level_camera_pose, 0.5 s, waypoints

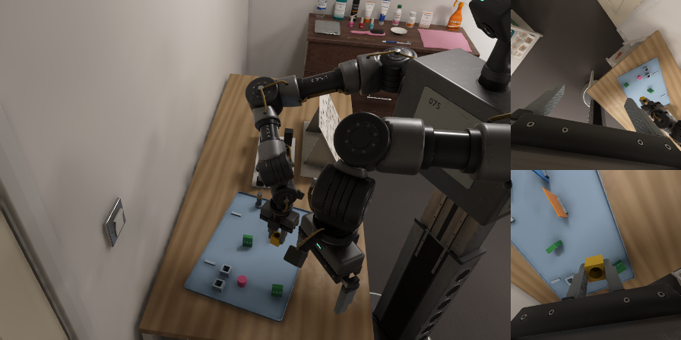R 116 1011 838, 0 100 -1, 85 0 -53, 29. L 144 614 419, 0 100 0, -46 0 89, 110. Base. Camera 1952, 3 66 75, 100 -5 0
R529753460500600499585500447029 L536653355500600500454500589110 B500500500

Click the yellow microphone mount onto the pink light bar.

R527738511500600499591500459018
